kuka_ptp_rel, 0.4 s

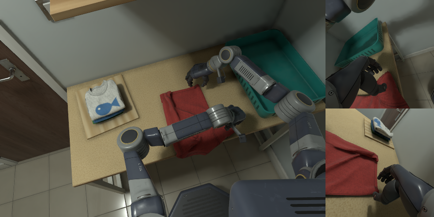R joints 23 71 -68 46 92 -67 -54, 646 -112 856, 0 2 -100, 40 92 2, 41, tips 15 19 124, 21 75 125, 4 75 125, -13 75 122, -28 77 109. L joints -1 70 -86 85 60 -57 18, 395 -187 855, -1 1 -100, -33 94 1, 41, tips 15 -19 124, 21 -75 126, 4 -75 125, -13 -76 122, -27 -77 109. Torso joints 530. Base. Camera 131 126 1687, 46 -4 -88, -26 -96 -9

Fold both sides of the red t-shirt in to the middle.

R: PTP_REL {A1 -2.03, A2 -2.28, A3 -0.27, A4 -4.40, A5 -0.13, A6 1.54, A7 -4.36}
R: GRIP(41.2)
L: PTP_REL {A1 -0.17, A2 -3.00, A3 -3.25, A4 -2.29, A5 -2.95, A6 4.45, A7 0.11}
L: GRIP(40.6)
SET_torso({t1 0.9})
